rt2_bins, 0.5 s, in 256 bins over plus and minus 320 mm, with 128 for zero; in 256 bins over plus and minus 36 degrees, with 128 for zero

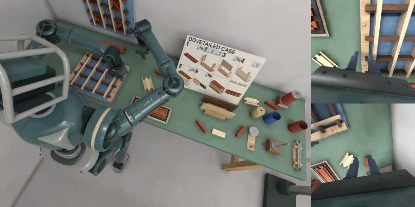R 532 -187 1036, 13 0 -99, 99 -7 12, 28. L 385 -82 946, 0 0 -100, 23 97 0, 28. Base. Camera -62 -428 1783, 40 10 -91, 35 -94 6

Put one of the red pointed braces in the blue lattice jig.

0 128 128 128 128 128 128 189 128 128 128 128 128 128 189 129 118 126
